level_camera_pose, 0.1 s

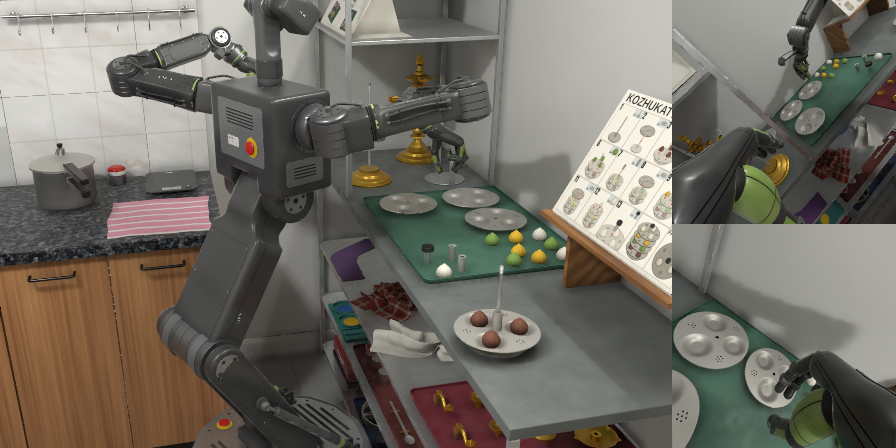R 300 632 1980, 3 100 0, 99 -3 17, 26, tips 15 27 125, 23 67 126, 7 68 125, -10 40 66, -21 39 59. L -211 488 2192, 16 99 -2, -98 16 8, 96, tips 15 12 123, 21 -106 124, 4 -106 125, -13 -107 122, -28 -104 102. Base. Camera 800, 0 37 93, 100 1 0
R575658745503600500599497517026t500500500i500500500m500500500r500500500l500500500 L447622798516599498402516508096t500500500i500500500m500500500r500500500l500500500 B500500500

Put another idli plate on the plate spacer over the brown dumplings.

R575659745503600499596498526026i500499500
